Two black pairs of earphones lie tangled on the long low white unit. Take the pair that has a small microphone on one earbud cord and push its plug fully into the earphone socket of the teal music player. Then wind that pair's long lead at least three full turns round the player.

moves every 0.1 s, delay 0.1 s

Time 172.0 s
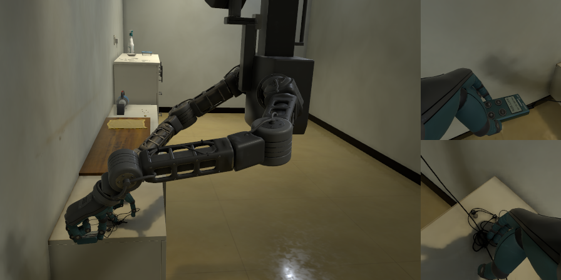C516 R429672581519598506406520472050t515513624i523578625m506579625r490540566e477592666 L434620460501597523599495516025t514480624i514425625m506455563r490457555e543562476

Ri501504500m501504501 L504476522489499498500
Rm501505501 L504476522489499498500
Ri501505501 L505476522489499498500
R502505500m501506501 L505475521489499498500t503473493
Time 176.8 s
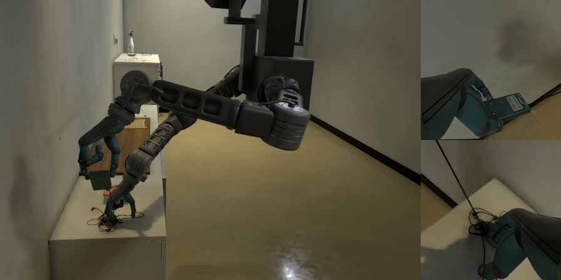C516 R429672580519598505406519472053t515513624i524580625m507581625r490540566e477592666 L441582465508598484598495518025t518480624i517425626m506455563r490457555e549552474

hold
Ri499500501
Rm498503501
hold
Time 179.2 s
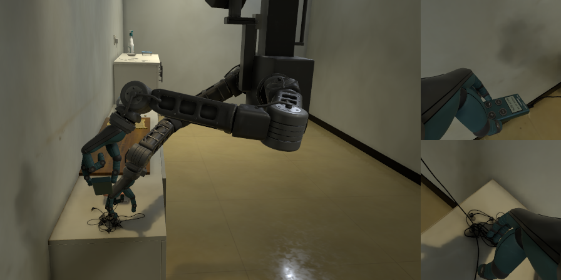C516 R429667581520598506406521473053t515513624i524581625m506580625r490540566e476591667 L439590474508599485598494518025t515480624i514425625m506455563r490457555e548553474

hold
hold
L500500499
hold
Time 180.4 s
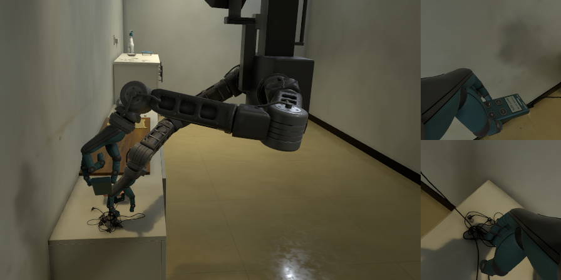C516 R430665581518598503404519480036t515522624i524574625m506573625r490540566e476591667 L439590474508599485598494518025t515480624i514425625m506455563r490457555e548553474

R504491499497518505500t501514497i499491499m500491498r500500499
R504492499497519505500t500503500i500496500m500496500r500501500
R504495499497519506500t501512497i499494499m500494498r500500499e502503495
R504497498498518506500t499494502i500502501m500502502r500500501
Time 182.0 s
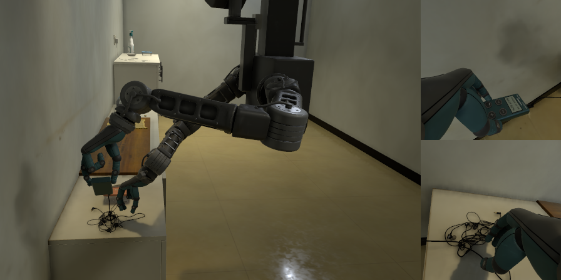C516 R433662578493599487413500549030t515524625i524570626m506570625r490540566e482597659 L439590474508599485598494518025t515480624i514425625m506455563r490457555e548553474

R501506501496503503500t500503500i500497500m500497500
R501509502494505504500
R502511502493506505500e504506505
R502513501493506505500r500500501e505506503
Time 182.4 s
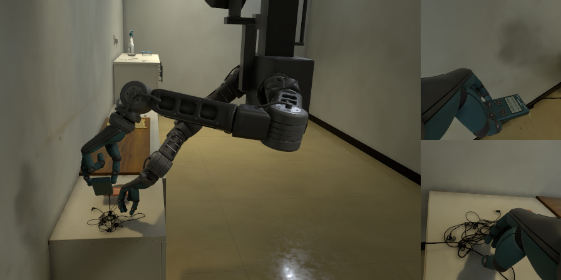C516 R433665579487597480416500555023t515528625i524566626m506566625r490540565e484600661 L439590474508599485598494518025t514480624i514425625m506455563r490457555e548553474

R501515500494504504500e505507501
R500513500497503502500
R500510500499501501500
R500505500 L500499500
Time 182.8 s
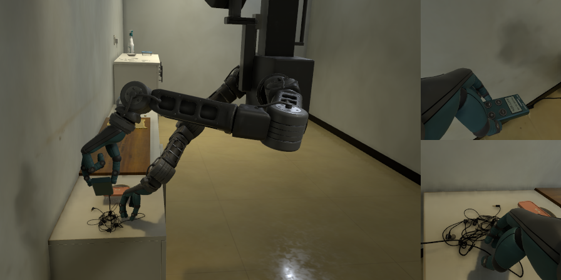C516 R434671578482595476419500559023t515528625i524566626m506566625r490540566e485602661 L439590474508599485598494518025t514480624i514425625m506455563r490457555e548553474

R500502500
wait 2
R500501499
R499503499
hold
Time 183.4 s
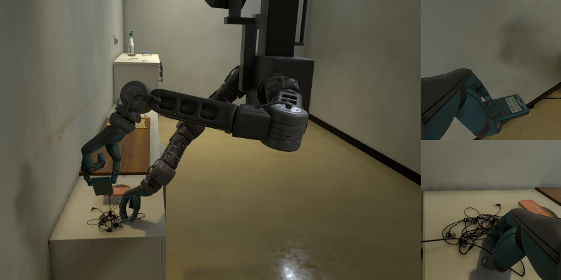C516 R434671578482595476419500558023t515528625i524566626m506566625r490540566e486602660 L439590474508599485598494518025t514480624i514425625m506455563r490457555e548553474

hold
hold
Rt500506500i500494500m500495500
hold
Rt500506500i500493500m500495500
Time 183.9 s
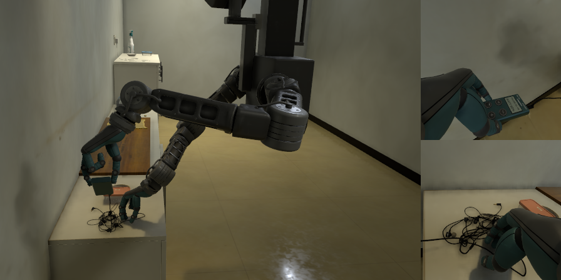C516 R433672578482595476419500558018t515531625i524563626m506564625r490540566e486602660 L439590474508599485598494518025t514480624i514425625m506455563r490457555e548553474

Rt500506500i500493500m500495500
Rt500506500i500494500m500495500
Rt500506500i500493500m500495500
Rt500506499i500493499m500494499
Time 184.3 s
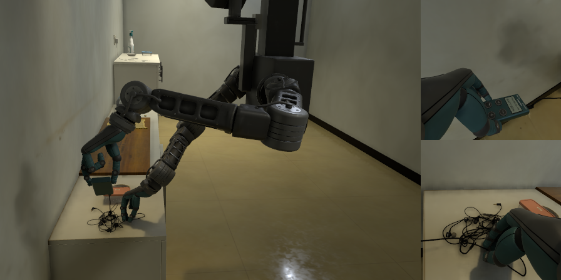C516 R433672578482595476419500558004t515538625i524555626m506557626r490540566e486602660 L439590474508599485598494518025t514480624i514425625m506455563r490457555e548553474

Rt500507500i500493499m500494500
Rt500506500i499494499m500495500
Rm500495500
Rt500506498i499498499
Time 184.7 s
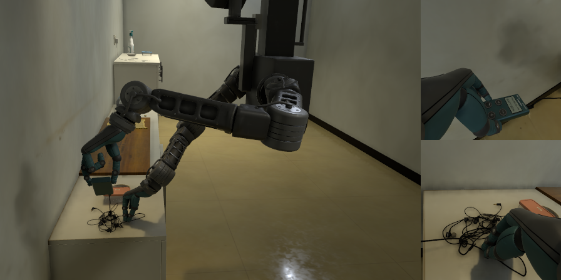C516 R433672578482595476419500558000t515542626i525550626m506552626r490540566e486602660 L439590474508599485598494518025t514480624i514425625m506455563r490457555e548553474

Rt502521493i497492497m499492496r500500498
Rt505536483i495485493m498485490r500500497
R499498500499498500500t507546474i493480490m497480487 L500499499
R498495502498494500500m498481487r500500497 L500499497501500500500
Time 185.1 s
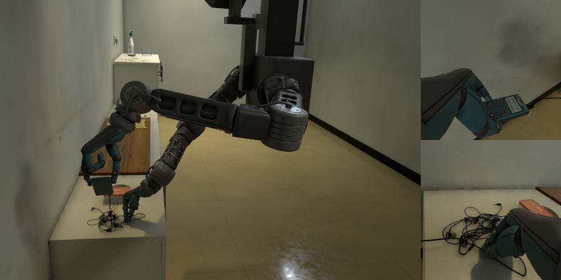C516 R433672578482595476419500558000t514545625i523548625m506550626r490540565e486602660 L439590474508599485598494518025t514480624i514425625m506455563r490457555e548553474

R495491504497490501500r500500497 L499498495502500500500
R492487506496486502500 L498498493503501500500
R491487507495484502500r500500497 L498498493503501501500
R491490507494483501500e491491533 L499498492503500501500
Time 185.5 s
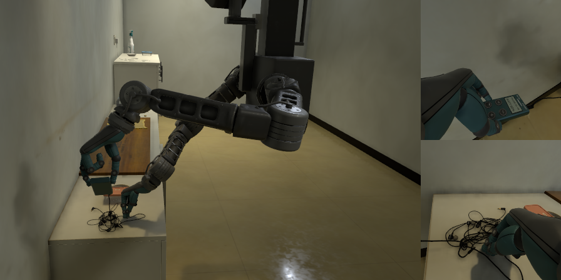C516 R431668580485594468410501544000t515548624i524548625m506549625r490540561e482601671 L439589472508599488598494517025t514480624i514425625m506455563r490457555e548553474

R491494506494482501500t500498500i500502500m501501500r500501497 L499498491503500500500
R491496506494482502500t500495500r500501501 L498498491503501500500
R491498506494483502500i500502500r500500504 L498498492503501501500
R491498506494483501500t502516493i497492497m499491496r500500504 L499498492503500501500
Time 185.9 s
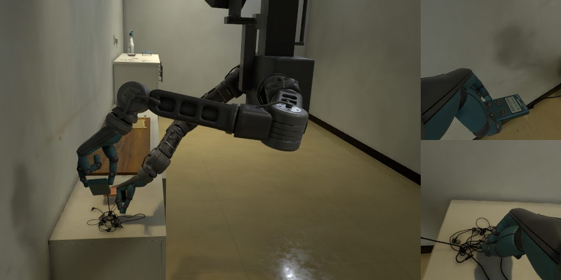C516 R428665582492591459403502523000t515545625i524550625m506552626r490541559e480598681 L438588469507599492598494516025t514480624i514425625m506455563r490457555e548553474

R491498506494483501500t503525488i496488495m498487493r500501497 L499498491503500501500
R492498506494483501500t502518492i497491497m499491496r500500497e495488519 L498498492503501500500
R492498505495484502500t501505498i499497499m498498499r500500497e494488515 L498498493503501500500
R492498504495487502500t500499499i501500500m497501500r500501497e495490510 L499498494
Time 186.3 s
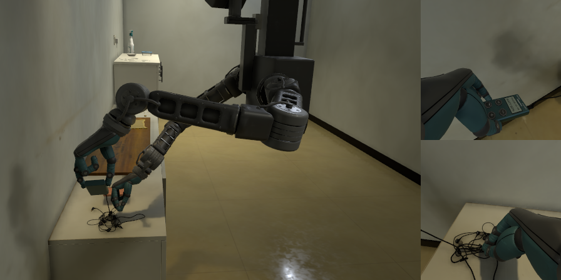C516 R426665584502587451400502498000t516545624i524550626m508550625r490542559e479595689 L438588465506600496599494516025t514480624i514425625m506455563r490457555e548553474

R496499502497492501500r500501500 L500499496502500500500
R499499501t501501499r500500503 L500499498501500500500
Rt501503499i499499499m500499500
hold
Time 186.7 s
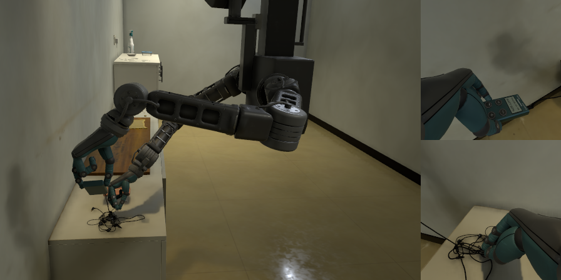C516 R424664585507585448401500486000t515543623i525551626m505551625r490542560e477592692 L437587464506600499599494515025t514480624i514425625m506455563r490457555e547553474

hold
hold
hold
hold
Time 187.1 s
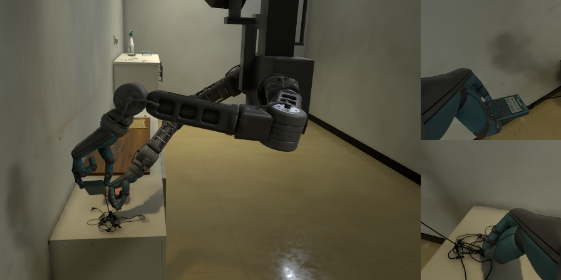C516 R424664585507585448401500486000t515544623i524551625m505551625r490542561e477592692 L437587464506600499599494515025t514480624i514425625m506455563r490457555e547553474

R501500499501503499500t501501499i500499500m500500499
R503500497504508498500t501493500i501506501m500507500r500499502
R506500495506512497500t501485501i502514502m501514501r500499504
R508499493507515497500t500483501i500515500m501516501r500499505
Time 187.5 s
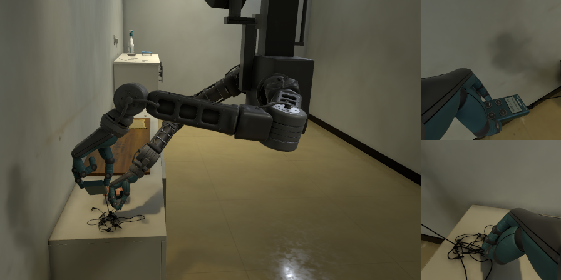C516 R424664584505587451400502493000t516541623i525554626m505554625r490541562e478593690 L437587464506600499599494515025t514480624i514425625m506455563r490457555e547553474

R507499493508517497500m501510500
R507499494509517497500
R507499494509517497500i499502500
R507499494508517497500e499501471
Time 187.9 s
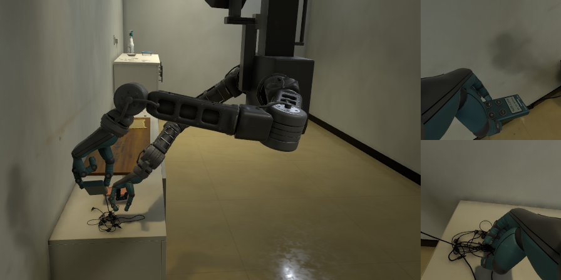C516 R427664582498592461402505517026t516526624i525567626m506567625r490540566e478596680 L437587464506600499599494515025t514480624i514425625m506455563r490457555e547553474

R507500494508517497500t499501501i499500500
R507500494509517497500
R508501493509517496500
R508501493508517497500
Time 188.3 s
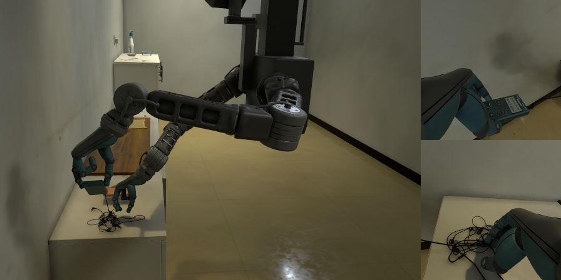C516 R430664580494596473409506542026t515526625i524567626m506567625r490540566e479596667 L437587464506600499599494515025t514480624i514425625m506455563r490457555e547553474

R507503493508517497500
R507506494509517497500
R507510493509517497500
R507512493508516497500
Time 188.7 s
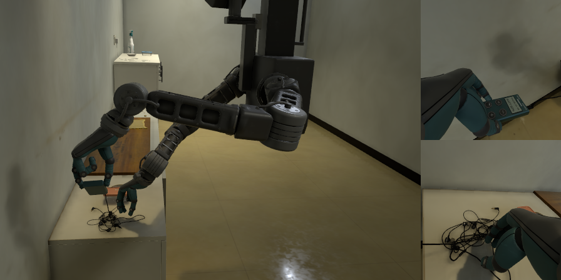C516 R433666578492599487423503563026t515527625i524567626m506567625r490540566e484596651 L437587464506600499599494515025t514480624i514425625m506455563r490457555e547553474

R505515496505510498500
R502516499503504499500
R500514502501501500500
R500509501
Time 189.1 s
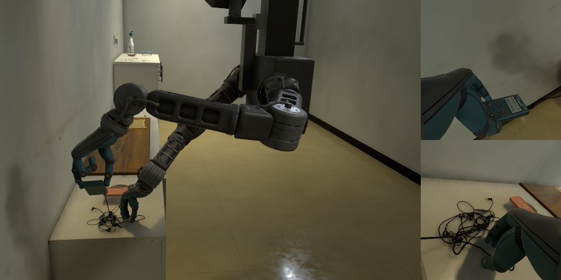C516 R434672577494600494431500573026t515527625i524567626m506567625r490540566e489596641 L437587464506600499599494515025t514480624i514425625m506455563r490457555e547553474

R500505500
hold
Rt500500499
Rt501500499
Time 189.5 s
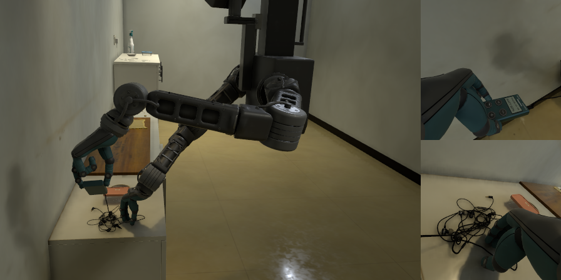C516 R434673577493600494431500573025t514527625i524567626m506567625r490540566e490596641 L437587464506600499599494515025t514480624i514425625m506455563r490457555e547553474

hold
Rt500504500i500493499m500496500
R499502498
R498502497i500494500
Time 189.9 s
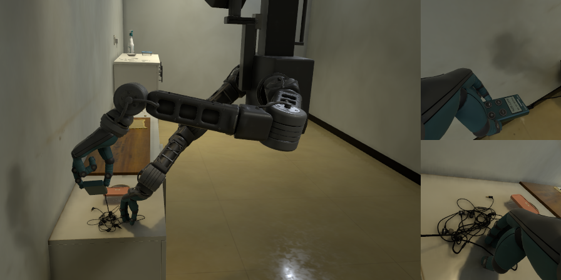C516 R434673577493600494431499573018t515530624i524562625m506564624r490540566e490596640 L437587464506600499599494515025t514480624i514425625m506455563r490457555e547553474

Rt500504500i500496500m500497501
Ri500496500m500497501
Rt501504500i500495500m500497501
R501502499t500504500i500495500m500496501
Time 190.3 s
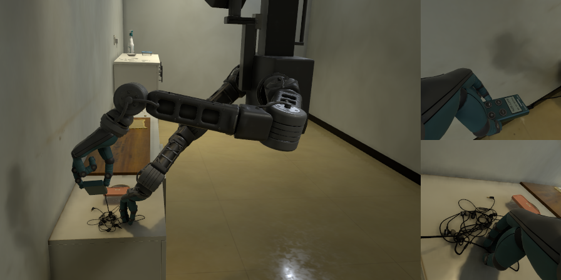C516 R433673577493600494431499573010t515534624i524557625m506560625r490540566e490596639 L437587464506600499599494515025t514480624i514425625m506455563r490457555e547553474

Rt500504500i500495500m500496500
Rt500504500i500495500m500496501
Rt500504500m500496501
Rt500504500i500494499m500497501
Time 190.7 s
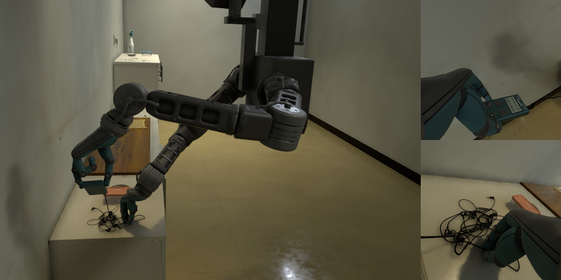C516 R433673576493600494431499573000t515538624i524552626m506554625r490540566e490596639 L437587464506600499599494515025t514480624i514425625m506455563r490457555e547553474

Rt500505500m500496501
Rt500505500m500496500
Rt500507499m500496500
Rt500507499m500495500
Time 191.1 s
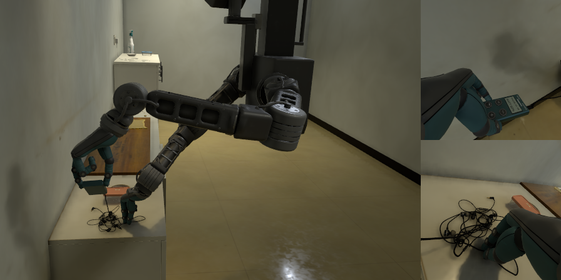C516 R433673576493600494431499573000t515540625i525549625m506550625r490540566e490596639 L437587464506600499599494515025t514480624i514425625m506455563r490457555e547553474

Rt500505499i499497499m500499500
Rt502521492i496489496m499493496r500500498
Rt504536482i493483492m498486491r500500497
Rt506543474i492480489m498481488
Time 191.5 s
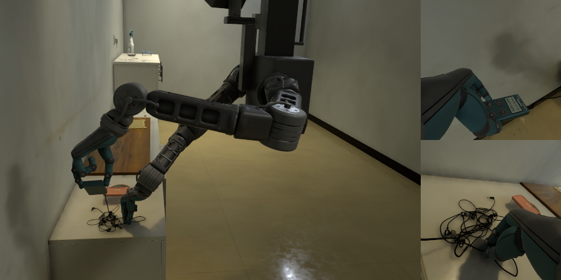C516 R433673576493600494431500573000t515544624i524546624m506548624r490540564e490596639 L437587464506600499599494515025t514480624i514425625m506455563r490457555e547553474

Rr500500497
Rt506539475i492482490m498483489r500500497
hold
Rr500500497
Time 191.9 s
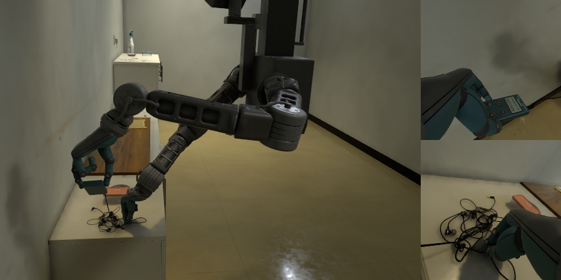C516 R433673576493600494431500573000t514544624i524547624m506548624r490540561e490596639 L437587464506600499599494515025t514480624i514425625m506455563r490457555e547553474

hold
Rr500501497
R501501501
R501499501r500501498
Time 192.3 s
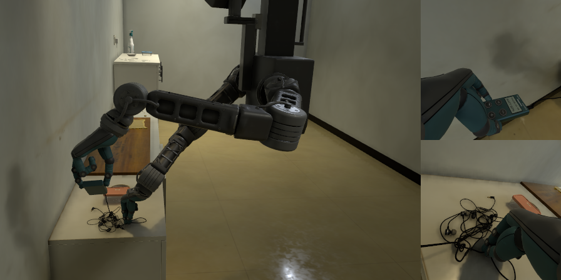C516 R433673576493600494431500573000t514544624i524546624m506548624r490541558e490596639 L437587464506600499599494515025t514480624i514425625m506455563r490457555e547553474

R500496501r500501498
R499493500
R498492499r500501499
R498495499
